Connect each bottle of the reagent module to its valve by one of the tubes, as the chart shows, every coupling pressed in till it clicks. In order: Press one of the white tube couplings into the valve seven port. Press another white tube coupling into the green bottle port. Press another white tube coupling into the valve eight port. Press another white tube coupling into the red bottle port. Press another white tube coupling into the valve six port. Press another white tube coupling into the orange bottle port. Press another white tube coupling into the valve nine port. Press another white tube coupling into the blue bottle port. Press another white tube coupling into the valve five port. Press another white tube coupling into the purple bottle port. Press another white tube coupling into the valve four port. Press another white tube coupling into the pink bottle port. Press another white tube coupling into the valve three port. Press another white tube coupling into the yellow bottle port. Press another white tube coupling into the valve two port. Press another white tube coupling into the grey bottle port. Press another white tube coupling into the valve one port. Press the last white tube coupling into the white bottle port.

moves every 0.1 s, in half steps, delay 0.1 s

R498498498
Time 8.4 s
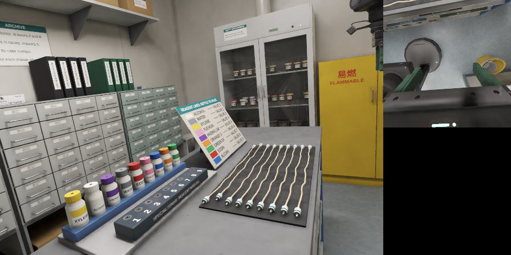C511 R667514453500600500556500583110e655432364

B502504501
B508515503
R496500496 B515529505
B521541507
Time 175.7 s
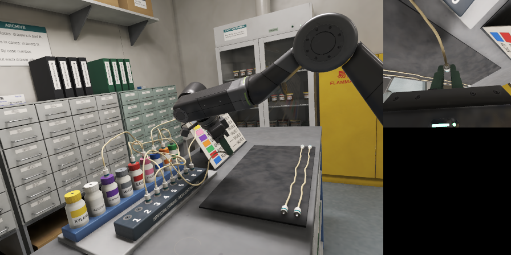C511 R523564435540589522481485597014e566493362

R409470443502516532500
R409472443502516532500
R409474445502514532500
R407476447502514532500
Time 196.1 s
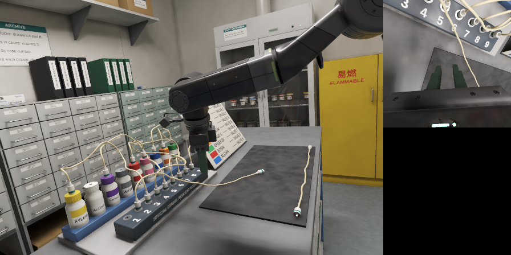C511 R503564405505598521504479598024e575481344

R562506545500484466500
R560508545500484466500
R560510545498484466500
R560510547498484466500
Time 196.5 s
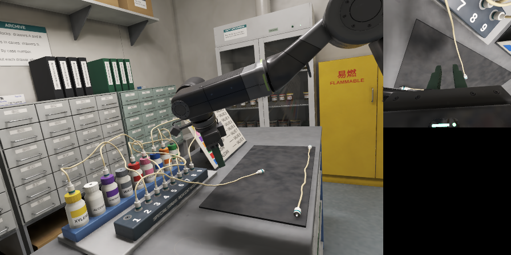C511 R516566415526594522487481597024e572484349

R560512547500484466500
R558514545500482466500
R556516545500482466500
R554518545500484466500
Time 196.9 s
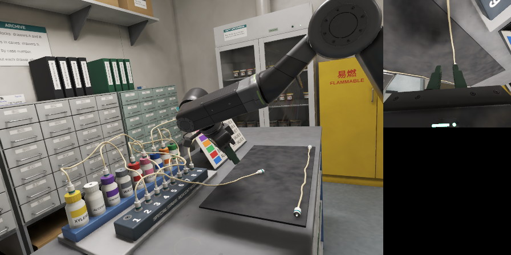C511 R529569425546585526470488595024e569488355

R552522543500484466500
R548528537500484468500
R539526528499488474500
R525520519499490480500
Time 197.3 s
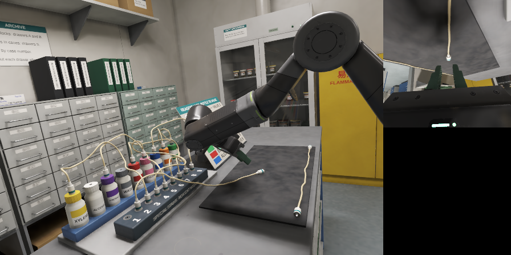C511 R539574434562572532457497590024e566493361

R514512509501494488500
R506504502
hold
hold
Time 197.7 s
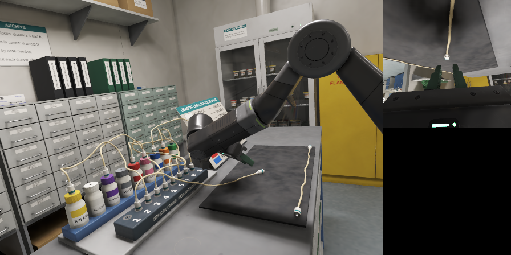C511 R542577436566567534454500589024e564496363

R502498498
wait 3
R520506507500504500500
R537514516500506500500
R549526523500508500500
R547534522500508500500
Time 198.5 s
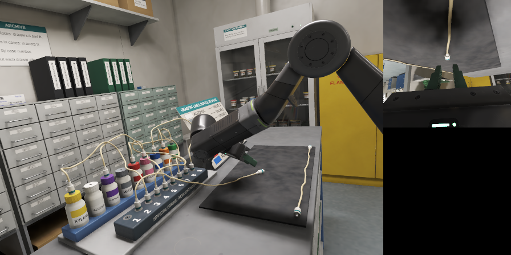C511 R544578438567567533456500590024e565496364

R531536516500506500500
R514530505
R504524498
R502516498
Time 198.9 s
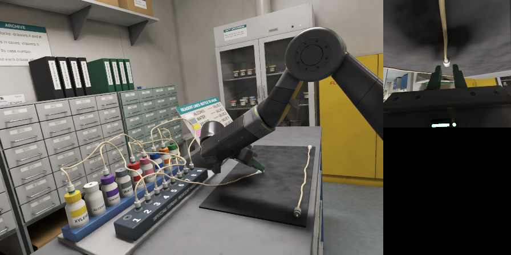C511 R552586442568567529460500592024e565498369

R500508498
hold
hold
R502498500500500500476
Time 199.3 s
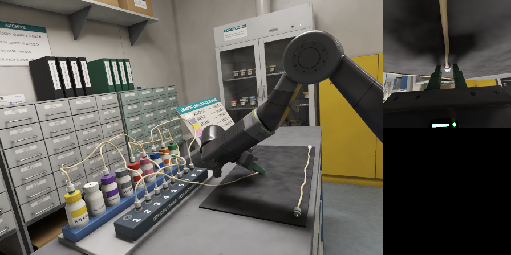C511 R552588442568567529460500592024e565499369

hold
hold
hold
hold
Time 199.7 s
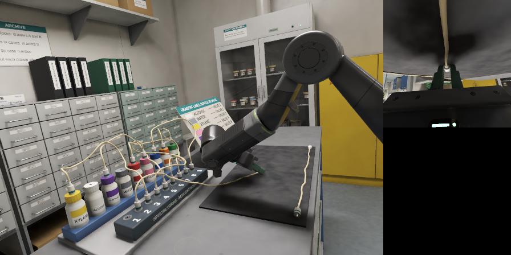C511 R552588442568567529460500592013e565499369

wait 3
R496486496500502504500
R490470493502504508500
R480452491501508516500
R469440488503512524500
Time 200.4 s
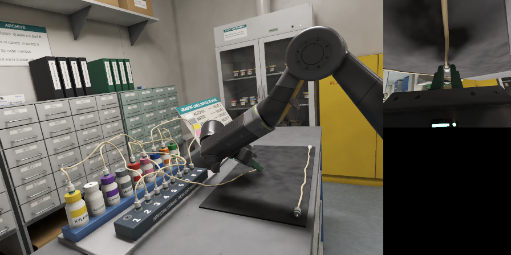C511 R551584441566570528462498593013e566497368

R453436483502514530500
R441440479502514532500
R433446476502516532500
R427452476502516534500
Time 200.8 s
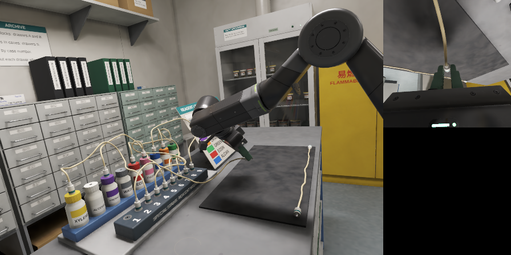C511 R541573438554581524472491595014e570492363

R423458476502514534500
R421462476502514534500
R419464476502516534500
R417468476502516534500
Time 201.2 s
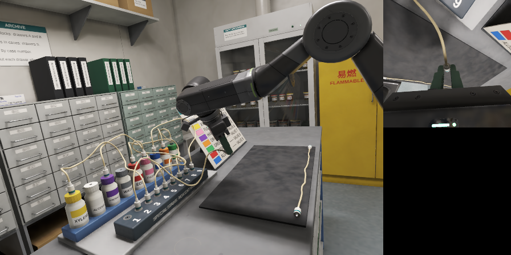C511 R522563432532593520488483598014e570490360

R415470476502516534500
R415472474504516534500
R415474476504514534500
R413476477502514534500
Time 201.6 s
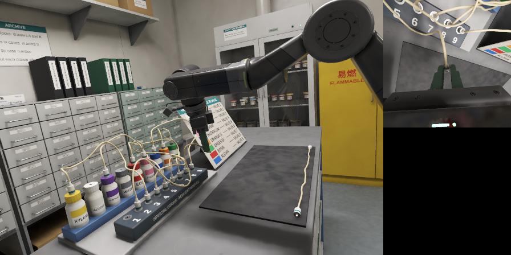C511 R504556427510598520505480598014e568490357

R411478477502516534500
R411480477502516534500
R413480477502514534500
R413482477504514534500
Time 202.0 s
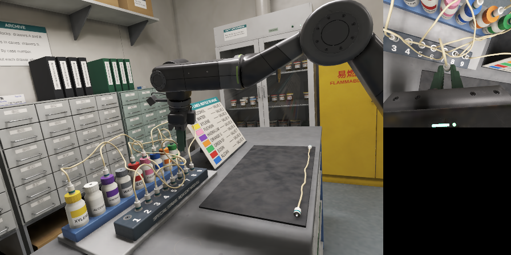C511 R484552422488597521521482596014e565491354

R411484479504514534500
R409486479502516534500
R409490481502516534500
R411494483504514534500
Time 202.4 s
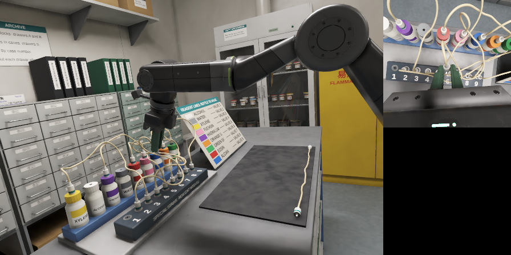C511 R464549417468591525536487592014e561493352

R415500487504514534500
R418502492504514532500
R428508494503512528500
R444514499503510524500
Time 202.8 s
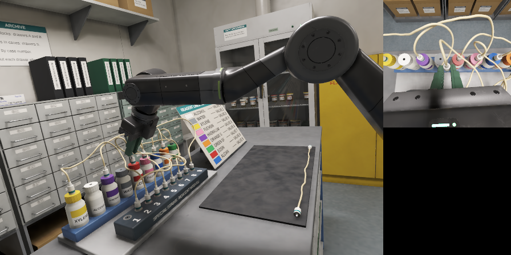C511 R445549415450581532548495587014e555497350

R466514502503506518500
R482508503501504510500
R494502502
R498502500500500502500
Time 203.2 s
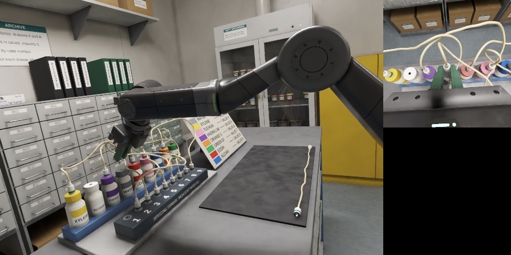C511 R438552415443575535553500585014e552500349

hold
hold
R504510500
R504522502
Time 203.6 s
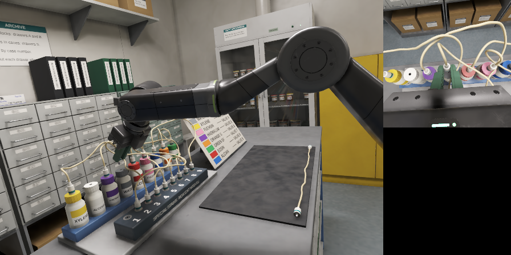C511 R438552415443574535552500585014e552500349

R504526502
R504522500
R504518498
R502522498
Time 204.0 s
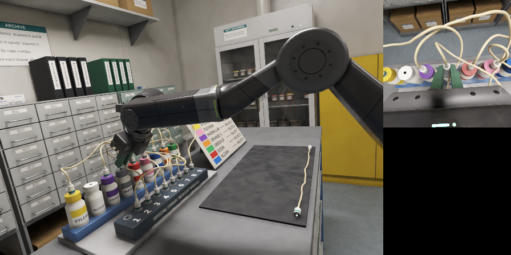C511 R438557415442574535552500585014e551501349

R502526498
R502530498
R502530498
hold
